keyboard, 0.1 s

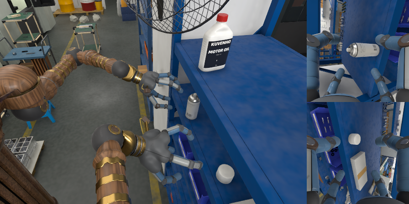R 96 551 352, 78 60 20, 54 -46 -70, 116, tips 0 -68 179, 67 0 179, 0 67 179, -67 0 179. L 92 566 710, 88 46 -10, -32 42 -85, 116, tips 0 68 178, 68 0 179, 0 -68 179, -67 0 179. Camera 746, -1 65 76, 100 1 0

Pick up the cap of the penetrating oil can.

R> d13 f8 w3 l3 L> d2 f13 w15 i1 e3 l3
